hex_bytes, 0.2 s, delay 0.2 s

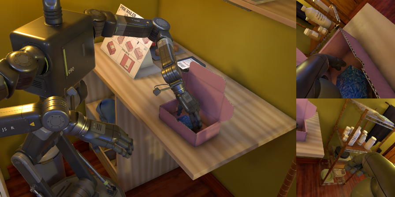R -81 667 670, 17 97 19, 98 -17 -1, 80, tips 15 -1 124, 21 94 126, 4 95 126, -13 95 122, -28 96 107. L 205 863 1046, 15 98 11, -61 0 79, 96, tips 15 12 123, 24 -106 124, 6 -107 125, -10 -41 66, -22 -39 59. Base. Camera 1797, 2 58 81, 100 -4 0

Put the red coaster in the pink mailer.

8008008008008008002AD8008008008008008008008008008008008008008008007C286F6087BB8007D1000800800800800800800800800800800800800800800800800800800
